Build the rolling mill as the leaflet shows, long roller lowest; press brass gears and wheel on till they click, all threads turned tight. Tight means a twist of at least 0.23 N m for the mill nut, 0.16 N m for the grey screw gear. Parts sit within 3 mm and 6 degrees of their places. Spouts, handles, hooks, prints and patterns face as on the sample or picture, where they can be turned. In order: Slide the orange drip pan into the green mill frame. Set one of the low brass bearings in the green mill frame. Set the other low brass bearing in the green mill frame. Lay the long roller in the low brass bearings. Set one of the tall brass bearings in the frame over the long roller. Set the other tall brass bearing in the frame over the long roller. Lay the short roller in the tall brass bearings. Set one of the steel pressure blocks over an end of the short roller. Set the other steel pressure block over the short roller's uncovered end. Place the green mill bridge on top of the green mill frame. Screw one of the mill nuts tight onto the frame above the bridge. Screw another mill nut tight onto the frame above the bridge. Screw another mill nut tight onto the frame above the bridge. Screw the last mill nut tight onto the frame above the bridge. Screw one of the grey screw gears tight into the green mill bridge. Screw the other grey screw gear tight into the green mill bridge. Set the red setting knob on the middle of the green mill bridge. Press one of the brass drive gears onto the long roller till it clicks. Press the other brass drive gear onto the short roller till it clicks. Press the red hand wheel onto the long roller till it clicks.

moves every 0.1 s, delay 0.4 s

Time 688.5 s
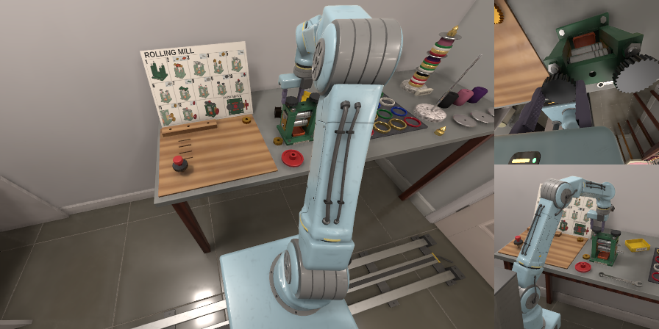C550 R546597404500600500599500511048e538529325

R499500497500513500500e501499498
R499500498500510500500
R500500500500498500500
hold
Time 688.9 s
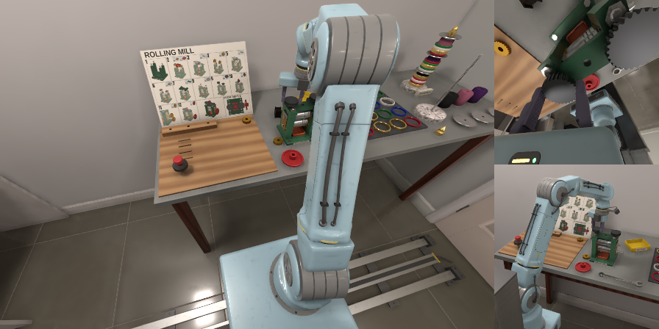C550 R546597402500600500597500475048e535527323

hold
hold
hold
R500500500500498500510
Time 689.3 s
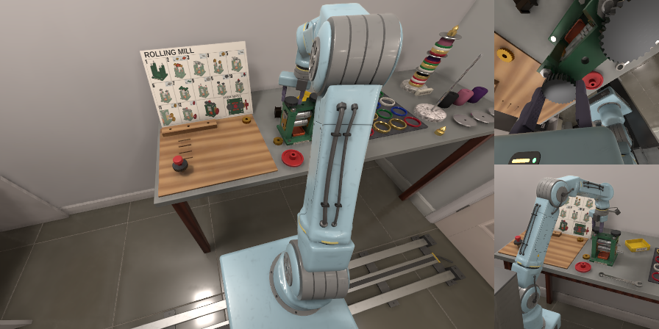C550 R546597401500600500595500468048e536527322

R500500500500498500508
hold
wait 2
R501497500
R501493500
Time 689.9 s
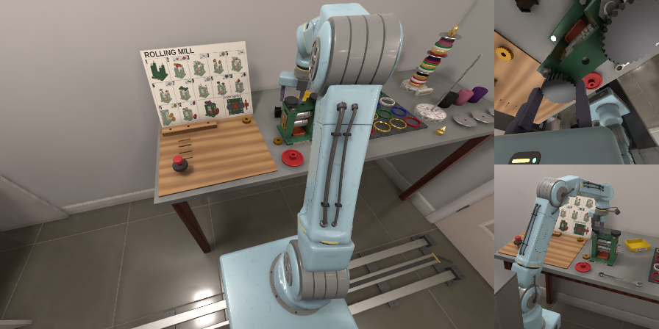C550 R546597401500600500595500469057e536527322

R499486498
R493482496500499500488
R480482491500495500500
R466486486500490500500
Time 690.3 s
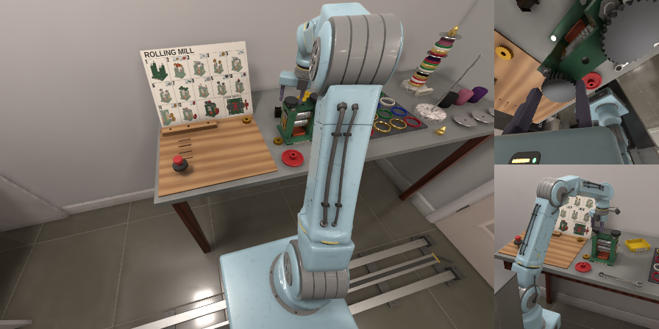C550 R546596401500600500595500470056e536527322

R455491481500482500500
R448496478500475500500
R445499476500472500500
R445502476500472500500
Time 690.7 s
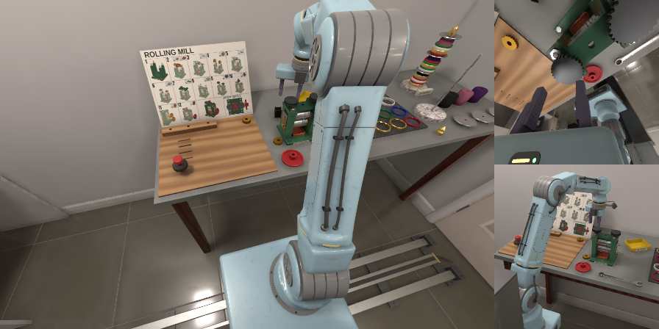C550 R540589398500600500597500475044e534525319

R446505476500472500500
R444508476499471500500
R444510476499470500500
R445511476500471500500
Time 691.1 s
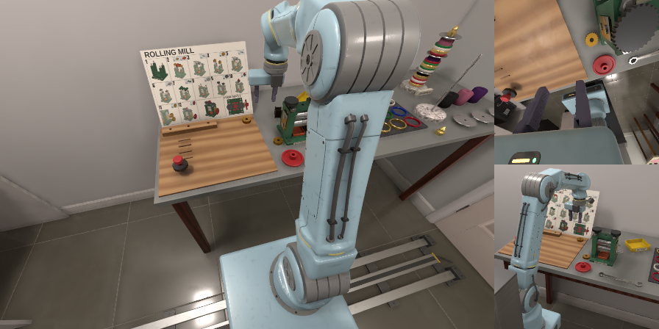C550 R517587389500600500599500512044e529521310

R447512477500472500500
R446515476499471500500
R448517478499471500500
R448518478500471501500
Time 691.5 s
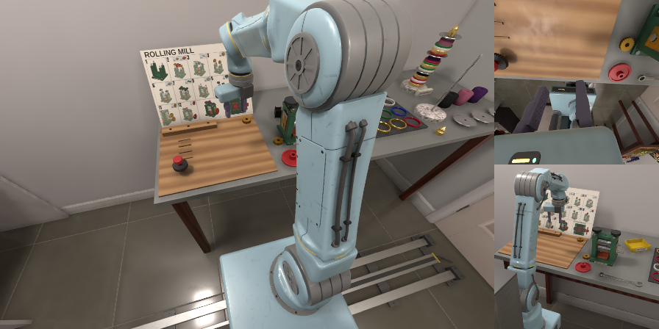C550 R493591379501600500584500554044e524520306

R447521478500472501500
R449522478500473500500e480510513
R456522480500478500500
R464521484500485500500
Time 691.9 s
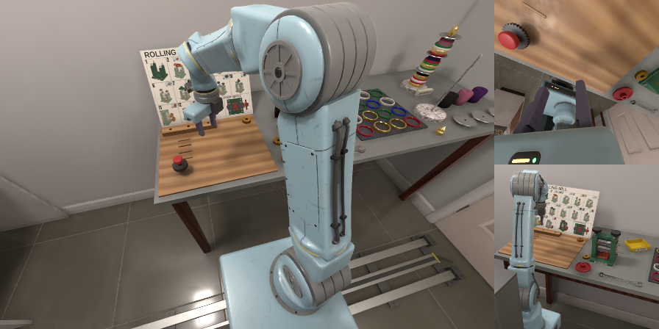C550 R469598369501600499552500585044e517521306

R475516489500492501500
R486511494
R495505498
R498502499
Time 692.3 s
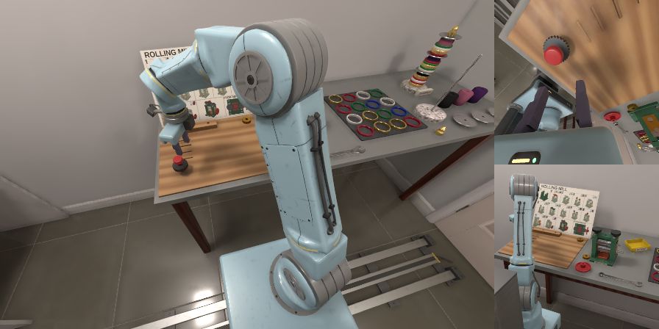C550 R449607360501600500518500598044e508526311

hold
hold
R499504502
R498508504500501500500
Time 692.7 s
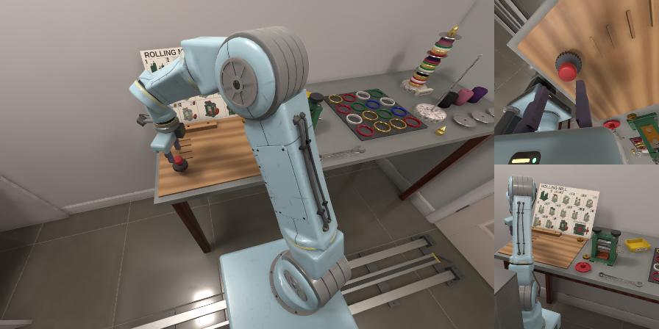C550 R443612357501600500514500599044e504528313

R498513504
R500515502
R500514500
R500511498
R500508498
